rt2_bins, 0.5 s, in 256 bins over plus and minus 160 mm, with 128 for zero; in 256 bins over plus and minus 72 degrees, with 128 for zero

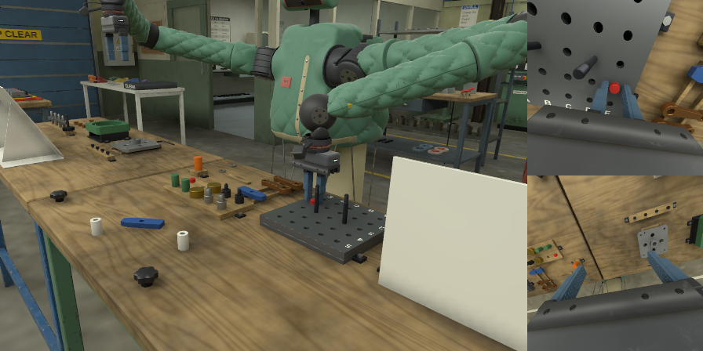R 737 -228 363, 0 0 -100, 0 -100 0, 110. L 548 482 42, 0 0 -100, 5 -100 0, 24. Base. Camera 1212 1075 382, -61 -73 -31, -77 64 1

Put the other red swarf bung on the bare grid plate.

0 127 128 128 128 128 128 0 141 92 161 127 128 120 184 128 128 128
